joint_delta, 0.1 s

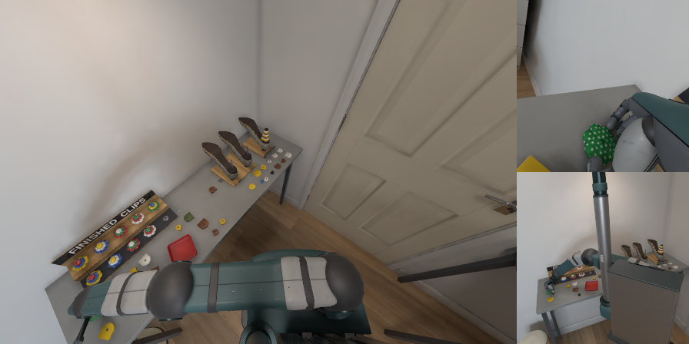R joints -94 76 52 15 14, -12 760 -2, -15 2 -99, 13 99 0, 29, tips 16 17 107, 16 78 108, 7 44 66. Torso joints 657. Base. Camera 15 174 802, 61 1 -79, 1 -100 0

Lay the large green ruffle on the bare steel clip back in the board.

R503465537493502496t500502500i501497500m500500501 B500500500
